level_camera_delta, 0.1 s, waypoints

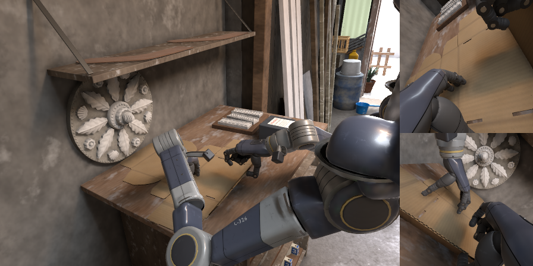R 93 500 769, -32 93 17, -82 -36 45, 31, tips 14 15 107, 16 78 108, 6 44 74, -10 40 67, -21 39 60. L -59 546 782, -1 100 3, -27 3 -96, 96, tips 16 16 122, 21 -105 124, 5 -111 124, -13 -107 122, -28 -104 102. Base. Camera 559, -2 42 91, 100 6 0

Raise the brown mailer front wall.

R494504508500489500499t501500499i500500500m500499499r500500500l499500500 L500522494496498498495t507488503i500499500m499524503 B500501500
